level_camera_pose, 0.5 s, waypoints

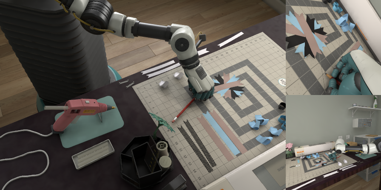R 198 772 534, -8 99 -9, 74 0 -67, 0, tips 17 37 107, 19 54 109, 6 44 74, -10 40 66, -21 39 60. Camera 1532, 0 82 57, 100 0 0
R549693384492599491574500433000t500500500i500500500m500500500r500500500l500500500

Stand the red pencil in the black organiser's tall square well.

R549686384492599491574500433000t501505497i501495497m500500495r500500495l500500495
